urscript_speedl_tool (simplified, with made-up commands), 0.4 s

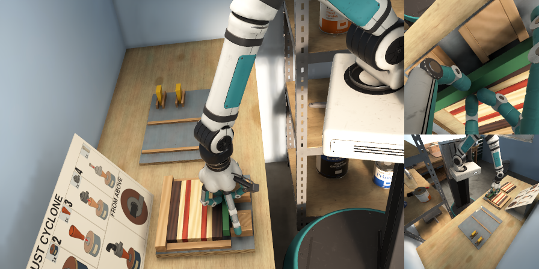R -73 916 781, -2 99 10, -100 -2 3, 15, tips 0 -15 133, 102 -33 138, 9 12 133, -9 13 133, -102 -33 138. Base. Camera 985, -9 66 75, 99 14 0

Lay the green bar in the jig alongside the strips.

speedl(in_tool([0.014, 0.001, 0.039, -0.01, 0.14, 0.00]), a=5)
rq_move(255)
set_thumb([0.000, 0.000, 0.000])
set_index([0.000, 0.000, 0.000])
set_middle([0.000, 0.000, 0.000])
set_ring([0.000, 0.000, 0.000])
set_little([0.000, 0.000, 0.000])
set_base([0.000, 0.000, 0.000])
